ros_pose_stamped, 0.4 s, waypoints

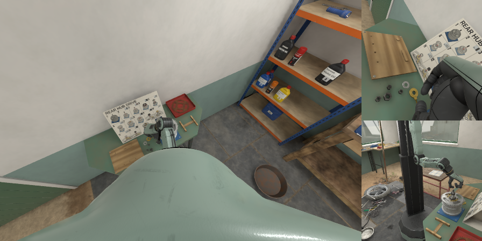R 490 171 146, -1 -5 -100, 39 92 -5, 5, tips 22 39 129, 24 74 130, 8 52 90, -13 49 79. Base. Head -3 58. Camera 99 -4 992, 53 -3 -85, -5 -100 0
pose: {position: {x: 0.4900, y: 0.1709, z: 0.1456}, orientation: {x: -0.201, y: -0.979, z: 0.025, w: 0.002}}
gripper: {position: 0.0045}
thumb: {thumb_x: 0.0217, thumb_y: 0.0392, thumb_z: 0.1290}
index: {index_x: 0.0241, index_y: 0.0738, index_z: 0.1305}
middle: {middle_x: 0.0078, middle_y: 0.0519, middle_z: 0.0896}
ring: {ring_x: -0.0133, ring_y: 0.0486, ring_z: 0.0794}
base: {forward: 0.0000, left: 0.0000, turn_left: 0.000}
head: {pan: -0.055, tilt: 1.013}

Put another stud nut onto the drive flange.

pose: {position: {x: 0.4435, y: 0.2024, z: 0.0658}, orientation: {x: 0.033, y: -0.999, z: 0.039, w: -0.002}}
thumb: {thumb_x: 0.0216, thumb_y: 0.0388, thumb_z: 0.1286}
index: {index_x: 0.0237, index_y: 0.0741, index_z: 0.1308}
middle: {middle_x: 0.0077, middle_y: 0.0521, middle_z: 0.0890}
ring: {ring_x: -0.0133, ring_y: 0.0486, ring_z: 0.0786}
